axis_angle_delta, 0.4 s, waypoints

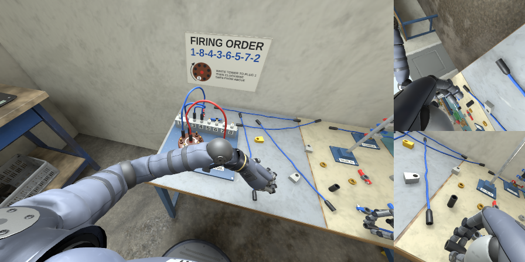R 365 -517 63, 4 21 -98, 100 -1 4, 11, tips 14 33 124, 24 58 126, 6 60 125, -10 42 56, -22 42 51. L 424 -148 153, 66 -57 -49, 74 59 31, 65, tips 15 -7 124, 24 -86 126, 6 -87 125, -10 -41 66, -22 -39 60. Base. Camera 127 18 639, 65 16 -74, 24 -97 0

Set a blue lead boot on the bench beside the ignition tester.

right position: -1.0 0.3 7.2; rotation: 0.97 -0.23 0.06 14.9; gripper: 0.0; thumb: 0.3 2.3 -0.8; index: -0.2 -1.2 -0.4; middle: -0.1 -1.0 -0.5; ring: 0.0 0.0 0.0; little: 0.0 0.0 0.0
left position: -0.1 0.4 -0.6; rotation: 0.62 0.39 -0.69 1.8; gripper: 6.5; thumb: 0.0 0.0 0.0; index: 0.0 0.0 0.0; middle: 0.0 0.0 0.0; ring: 0.0 0.0 0.0; little: 0.0 0.0 0.0
base: 0.0 0.0 0.0
